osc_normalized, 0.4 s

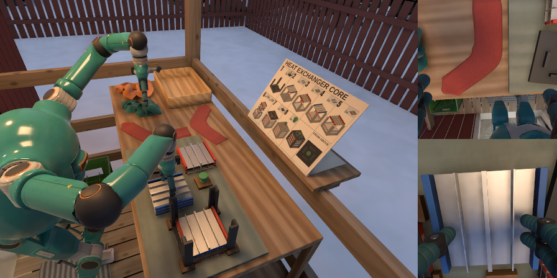R 481 -195 75, 0 0 -100, -11 99 0, 75, tips 0 -46 145, 12 46 147, -12 47 147. L 439 207 244, 0 0 -100, 0 -100 0, 126, tips 0 75 145, 12 -74 147, -12 -74 147. Camera 436 -808 770, 23 75 -61, 96 -26 4

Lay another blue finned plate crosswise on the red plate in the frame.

[0.002, -0.001, -0.054, -0.001, -0.013, 0.000, 0.02, 0.000, 0.020, 0.000, 0.000, -0.031, 0.000, 0.000, -0.031, 0.000, 0.000, 0.000, 0.000, 0.000, 0.000, 0.000, -1.00, 0.000, 0.000, 0.000, 0.000, 0.000, 0.000, 0.000, 0.000, 0.000]
